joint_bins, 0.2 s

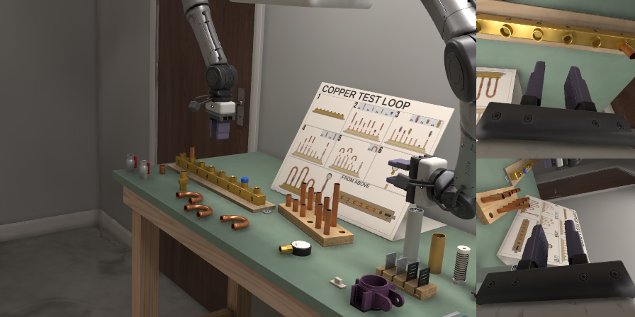R joints -30 53 -33 94 146 -67 -55, 104 -245 233, 0 100 -1, 0 1 100, 27. L joints 28 80 -110 112 16 -33 76, 110 454 166, 0 1 -100, 6 100 1, 30. Torso joints 722. Base. Camera -902 -1077 586, 56 79 -26, 82 -57 5

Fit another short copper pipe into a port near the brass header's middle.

128 128 128 129 128 128 128 72 136 114 118 144 118 101 142 81 127 128 128 128
